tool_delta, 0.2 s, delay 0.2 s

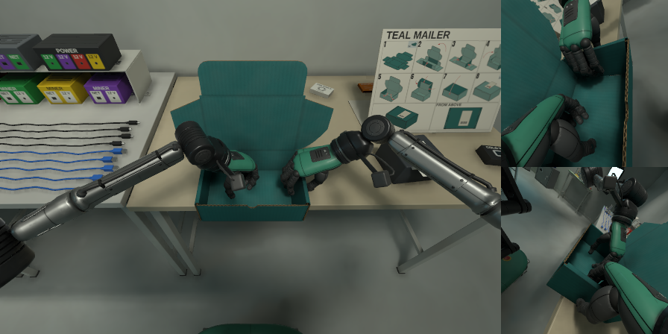R 122 467 319, -11 99 0, -99 -11 0, 15, tips 15 35 123, 21 64 126, 4 65 125, -12 65 121, -27 63 109. L -27 479 327, -9 99 -8, -75 -12 -65, 36, tips 15 -22 124, 21 -74 125, 4 -72 125, -13 -73 121, -28 -74 109. Base. Head 0 42. Camera 1280, 0 76 64, 100 0 0

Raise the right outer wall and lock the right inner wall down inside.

R500499500500500500485t503525490i499482494m500491497r500496499l500498499 L497507517494499499497t500500500i499507500m500500500r500500500l500500500 B500500500 E501500
